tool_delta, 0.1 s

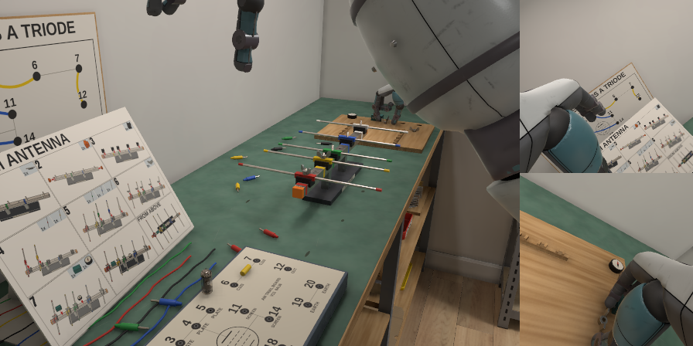R 486 462 1752, -3 100 2, -75 -4 66, 26, tips 21 26 153, 22 90 154, 9 54 92. L -71 45 607, -34 91 25, 72 42 -54, 119, tips 21 14 152, 30 -130 154, 6 -130 154. Base. Camera 498, 0 37 93, 100 0 0

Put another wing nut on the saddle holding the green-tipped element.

R500500500500500500497t500504500i500497500m500500500 L500500500t500500500
